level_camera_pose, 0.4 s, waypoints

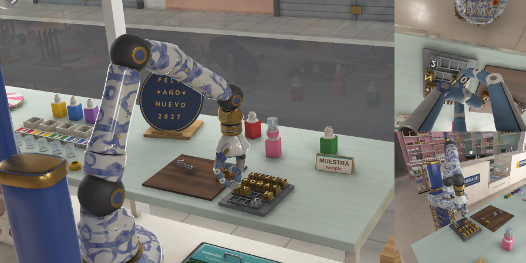R 32 859 1644, -1 100 1, -62 -1 78, 28, tips 0 28 103, 18 9 147, -17 7 147. Base. Camera 938, -3 39 92, 100 9 0
R508715661499600501438499578028t500500500i500500500m500500500 B500500500

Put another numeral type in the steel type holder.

R518716655500600500413500550013t500500499i482498492m518498492
